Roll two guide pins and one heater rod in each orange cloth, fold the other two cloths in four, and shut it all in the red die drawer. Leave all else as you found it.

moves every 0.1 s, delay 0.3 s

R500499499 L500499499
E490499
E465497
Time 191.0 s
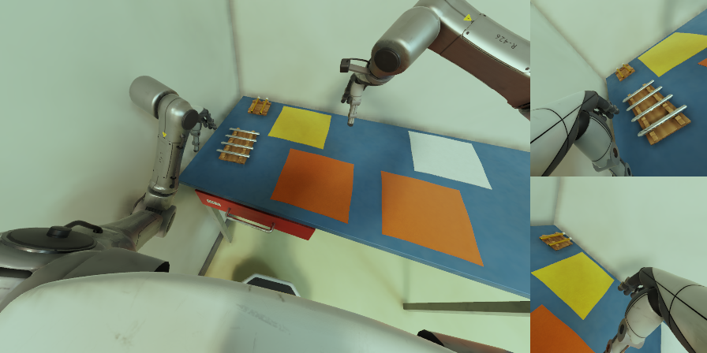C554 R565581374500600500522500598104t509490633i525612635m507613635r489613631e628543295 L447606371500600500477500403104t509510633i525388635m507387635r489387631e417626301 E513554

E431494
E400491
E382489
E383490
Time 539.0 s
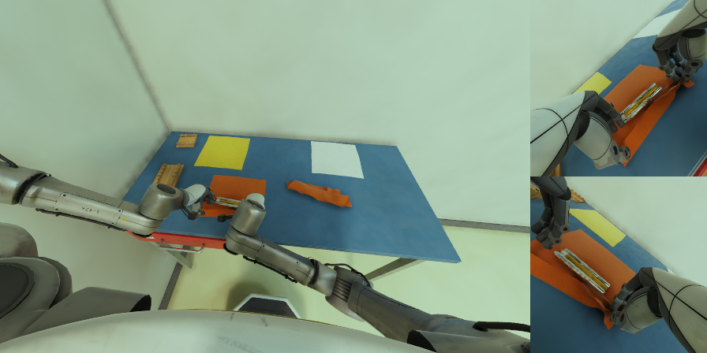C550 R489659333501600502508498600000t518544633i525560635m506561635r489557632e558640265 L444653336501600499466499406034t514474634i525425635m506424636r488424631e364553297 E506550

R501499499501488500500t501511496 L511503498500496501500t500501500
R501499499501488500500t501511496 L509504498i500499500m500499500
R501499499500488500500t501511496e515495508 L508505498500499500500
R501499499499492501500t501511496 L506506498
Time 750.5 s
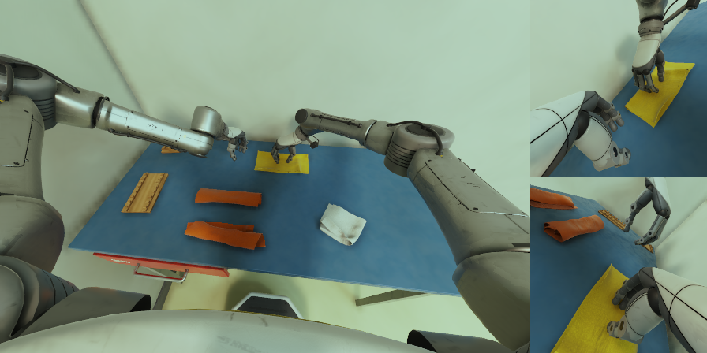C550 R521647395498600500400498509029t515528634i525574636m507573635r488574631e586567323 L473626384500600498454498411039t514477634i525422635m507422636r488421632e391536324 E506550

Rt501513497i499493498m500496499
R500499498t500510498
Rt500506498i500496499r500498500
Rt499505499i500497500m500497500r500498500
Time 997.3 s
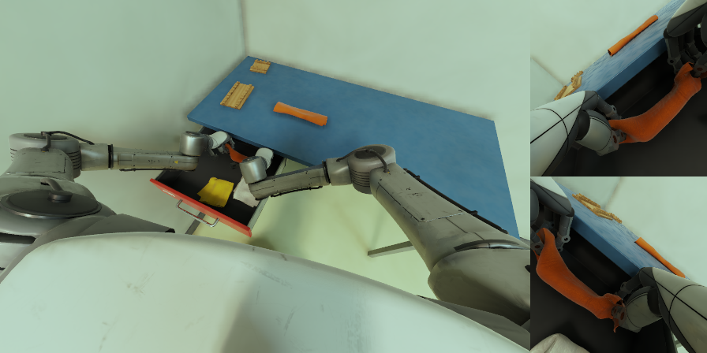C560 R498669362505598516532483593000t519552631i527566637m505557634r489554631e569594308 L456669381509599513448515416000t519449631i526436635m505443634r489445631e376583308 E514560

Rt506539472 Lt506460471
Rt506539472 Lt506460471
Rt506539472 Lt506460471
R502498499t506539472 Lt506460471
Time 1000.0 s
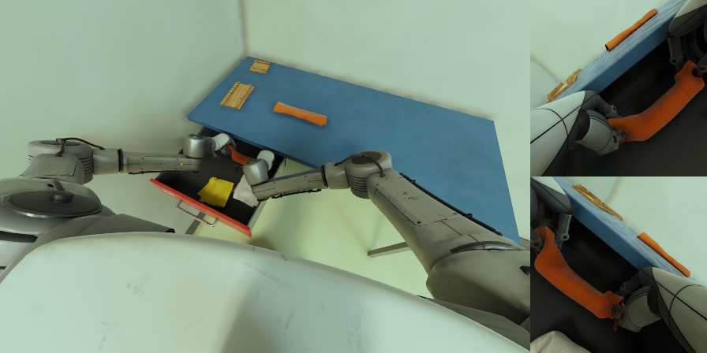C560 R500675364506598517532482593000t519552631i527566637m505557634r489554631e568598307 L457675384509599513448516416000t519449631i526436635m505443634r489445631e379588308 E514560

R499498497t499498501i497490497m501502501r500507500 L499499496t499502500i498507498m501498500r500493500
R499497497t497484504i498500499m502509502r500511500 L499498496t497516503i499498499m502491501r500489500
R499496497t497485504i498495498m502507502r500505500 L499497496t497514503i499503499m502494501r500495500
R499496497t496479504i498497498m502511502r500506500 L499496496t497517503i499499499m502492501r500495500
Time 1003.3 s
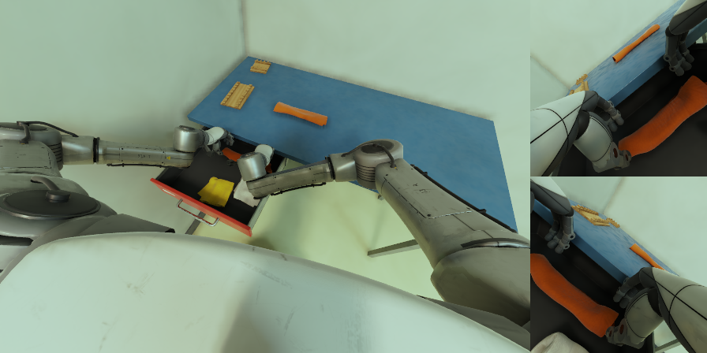C560 R498658359505599516532483593045t514520634i525581635m506581635r489583631e572591311 L455659379508599513448515416045t514480634i525418635m506421635r489417631e372574309 E514560

Rm500494500 L500495496m500506500
Rm500492500 Lm500506500
hold
hold
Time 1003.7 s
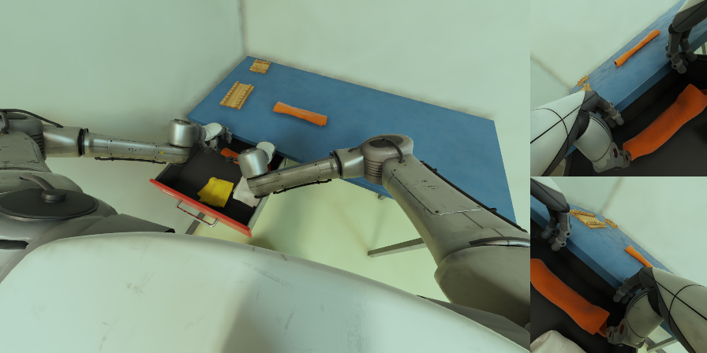C560 R499652355504599514532485593049t514520634i525581635m506590635r489582631e575588311 L454652376507599511448513416049t514480634i525418635m506412635r489417631e370567308 E514560

hold
L501498498
hold
hold
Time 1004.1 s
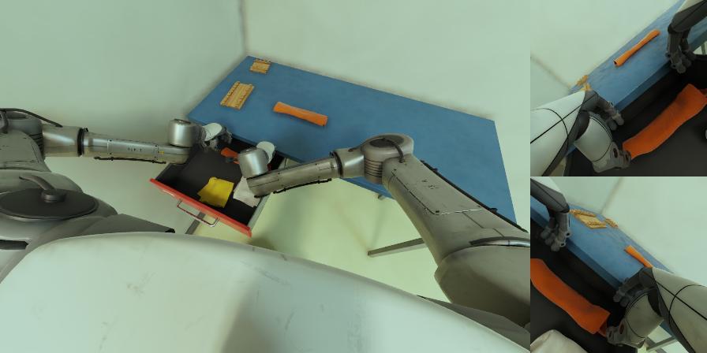C560 R499652355505599514532486594046t514520634i525581635m506582635r489582631e575588311 L455652376507599510448512416046t513480634i525418635m506418635r489417631e370567308 E514560

L501499499
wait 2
R504481498499500500500t500498500i500503500m500502500r500502500 L504480498499500501500t500502500i500498500m500498500r500498500
R507464497498500501500i500502500m500501500 L507462497498500501500e500468509
R511460496498500501500t499495500i500505500m500504500r500505500 L509459496498501501500t499504500i500496500m500495500r500496500e502467510
R513467497498500500500t500499500i500501500m500501500r500501500 L511466497498501501500t500501500i500499500m500499500r500499500e503474509
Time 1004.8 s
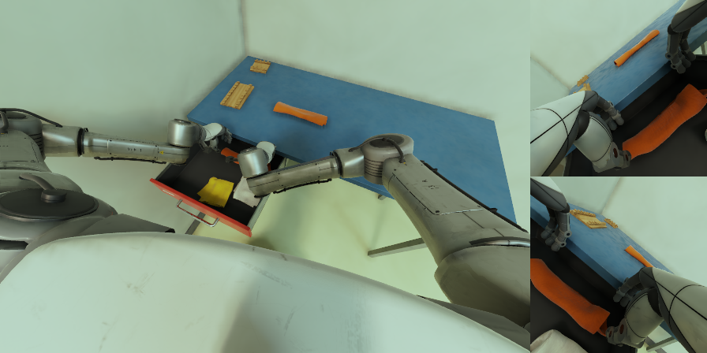C560 R499651355505599513532486594046t514520634i525581635m506582635r489582631e575588311 L455652375507599510448512415046t513480634i525418635m506418635r489417631e370567308 E514560

R514475500498500500500t499496500i500504500m500504500r500504500 L513475499498500501500t499504500i500496500m500496500r500496500
R516482504498501501500t500499500i500501500m500501500r500501500 L517482503498499502500t500501500i500499500m500499500r500499500
R522487509498501501500t499496500i500504500m500504500r500504500 L522486509t499505500i500495500m500496500r500496500
R527488515498501500500t500499500i500501500m500501500r500501500e521486499 L527487514499500501500t500501500i500499500m500499500r500499500
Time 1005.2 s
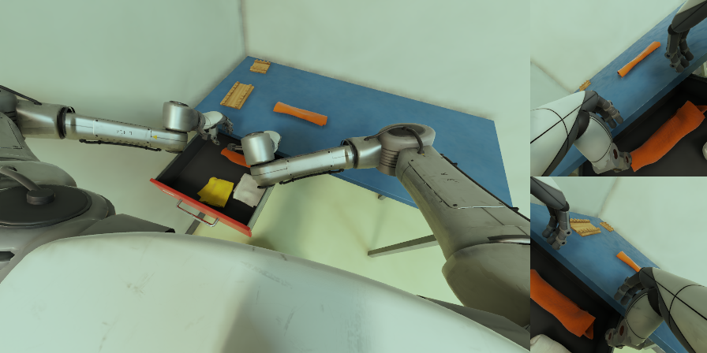C560 R504635355503599510532489594052t513517634i525585635m506585635r489586631e582580314 L459635375505600507447509415052t513483634i525415635m506415635r489414631e370553313 E514560

R531489520498501500500t499496500i500504500m500504500r500504500e523485498 L531488520499500501500t499504500i500496500m500496500r500496500
R532490524499501501500t500499500i500501500m500501500r500501500e523485497 L534490524499499501500t500501500i500499500m500499500r500499500
R533492527499501501500t499496500i500504500m500504500r500504500 L536491526499499501500t499504500i500496500m500496500r500495500
R534492529499501501500t500499500i500501500m500501500r500501500 L536492527499500501500t500501500i500499500m500499500r500499500
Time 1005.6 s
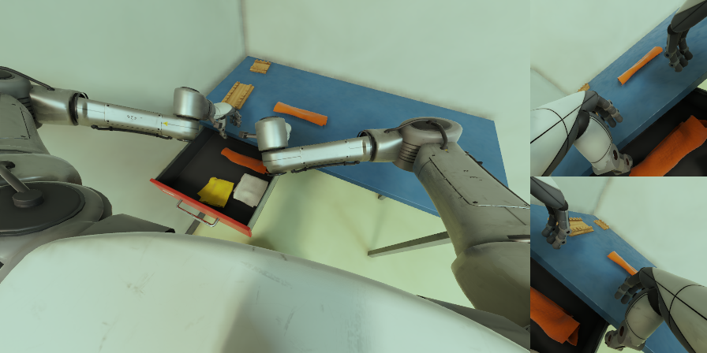C560 R513631360503600507534492594058t513514634i525588635m506588635r489589631e589576313 L468631380504600505448506415059t512486634i525412635m506412635r489411631e376553319 E514560

R534494528498501501500t499496500i500504500m500505500r500504500 L535493527499500501500t499504500i500496500m500496500r500496500e538499528
R533495528t500498500i500502500m500502500r500502500 L533494527499499501500t500502500i500499500m500499500r500499500
R531496527499501500500t499495500i500505500m500505500r500505500e511490497 L532495526t499505500i500495500m500495500r500496500
R529497526t500498500i500502500m500502500r500502500e508491498 L531496526500500501500t500502500i500498500m500498500r500498500
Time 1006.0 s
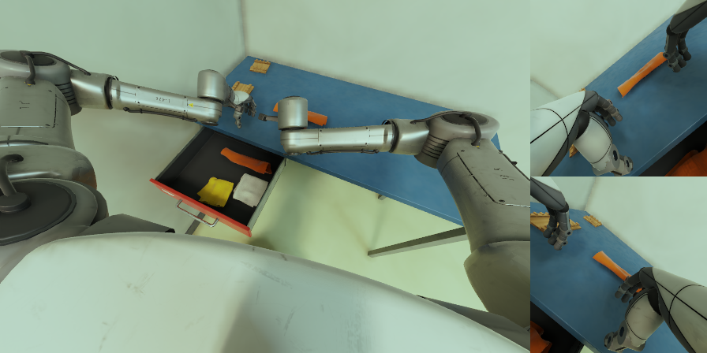C560 R527628371502600505535495593064t512511634i525591635m507591635r489592631e599570311 L483628391502600502448503415064t512489634i525409635m506409635r489408631e389553331 E514560

R529497528500501500500t499496500i500503500m500503500r500503500e507493498 L530497528500500501500t499503499i500496500m500496500r500496500
R530498530500501501500i500502500m500502500r500502500e505494499 L531497530m500498500r500498500
R531497531500501501500m500502500 L531498530500499500500t500502500m500498500r500498500
R530497531500501500500t500498499i500502500m500502500r500502500 L531498530
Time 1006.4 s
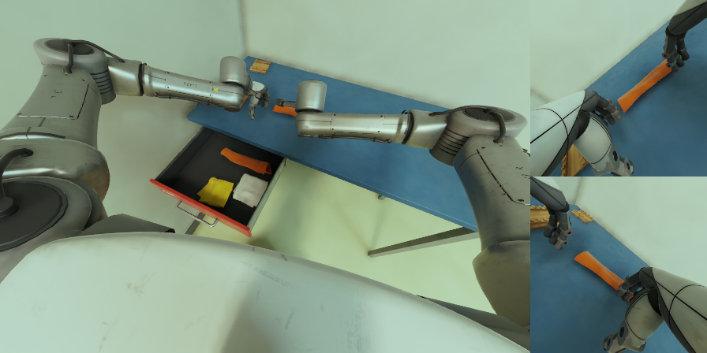C560 R539627384502600502536497593072t511507634i525595636m507595635r489596631e604566309 L496627403501600500449500414072t511493634i525405635m507405635r489405631e404552340 E514560

R528498529500501500500 L529498529500499500500t500502500i500499500m500499500r500499500
R525499526500501501500i500502500m500502500r500502500 L526498526t500501500m500499500r500499500
R521498522500501500500t500499500i500501500m500501500r500501500 L522498522500500501500t500501500i500498500m500498500r500498500
R517499517500501500500 L518499517t500501500m500499500
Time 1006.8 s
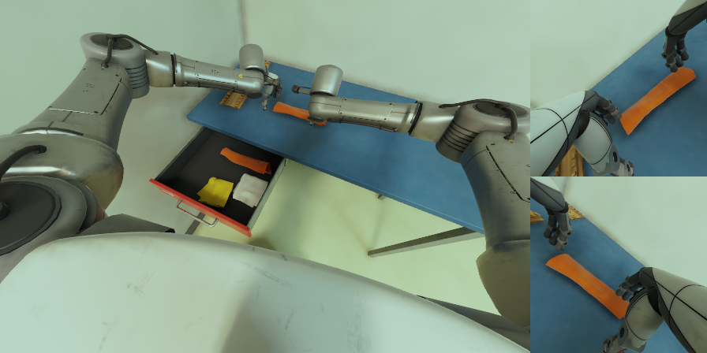C560 R552626397501600501538499593077t511505634i525597636m507597635r489598631e605563309 L509626417500600499449499414076t511495634i525403635m507403635r489403631e421553347 E514560

R513501513e492498505 L513501512r500499500
R509505509 L509505508501499500500
R506509506 L507509505e520507500
R504513503 L505512503
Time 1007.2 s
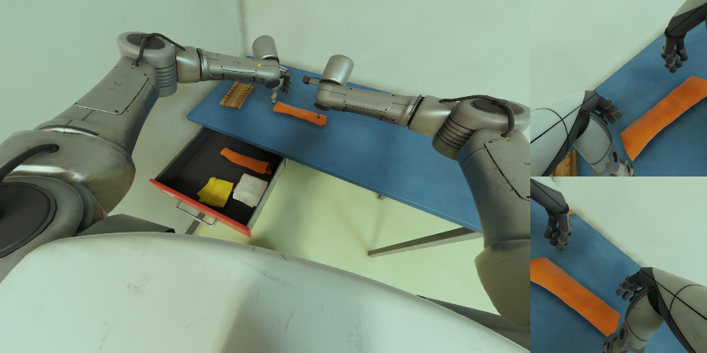C560 R560626407500600500539500592079t511503634i525598636m507598635r489599631e603563310 L518626426499600498450498414079t511496634i525401635m507402635r489401631e437554349 E514560

R502508501 L503508501
L501503499
R500499498
hold
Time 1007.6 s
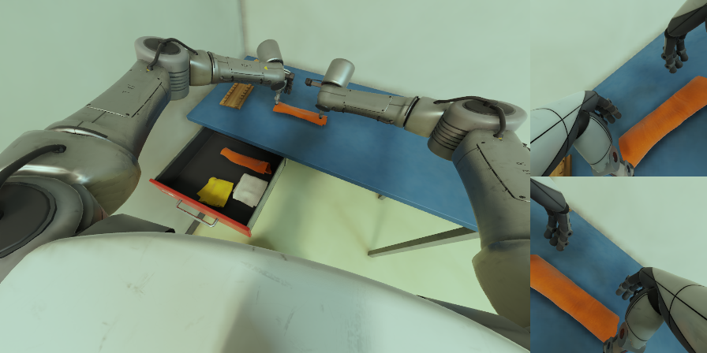C560 R563631410500600500539500592079t511503634i525598636m507598635r489599631e602564311 L521630429499600498450498413079t511496634i525401635m507402635r489401631e443556350 E514560

R500499498500501500500
hold
R500499499 L499499498
L498499498
